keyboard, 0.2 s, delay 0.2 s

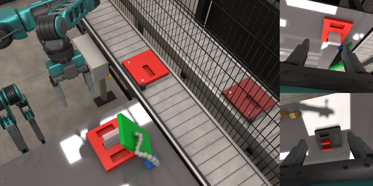R -408 665 192, 0 100 0, 85 0 53, 94. L -159 680 452, 22 91 -36, 85 0 52, 76. Camera 872, 3 83 56, 100 -3 0

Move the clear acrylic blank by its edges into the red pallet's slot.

L> d26 f29 s10 k6 l4
